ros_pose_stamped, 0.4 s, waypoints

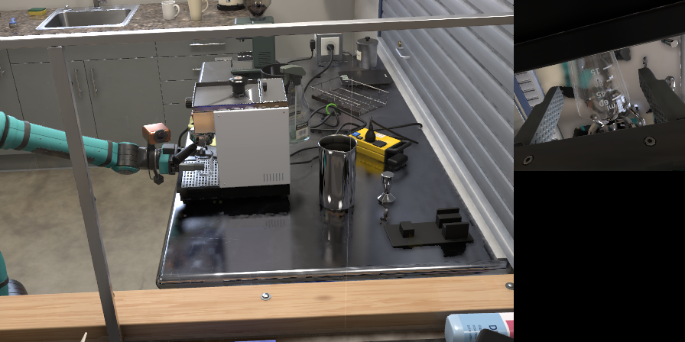R 686 125 103, 98 -15 -9, 16 99 0, 80. Base. Camera 567 -1562 959, 15 87 -47, 98 -19 -5
pose: {position: {x: 0.6860, y: 0.1254, z: 0.1027}, orientation: {x: 0.059, y: 0.735, z: -0.051, w: 0.673}}
gripper: {position: 0.0801}
base: {forward: 0.0000, left: 0.0000, turn_left: 0.000}

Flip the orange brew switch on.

pose: {position: {x: 0.6216, y: 0.1353, z: 0.1332}, orientation: {x: 0.097, y: 0.782, z: -0.085, w: 0.610}}
base: {forward: 0.0001, left: -0.0002, turn_left: 0.000}
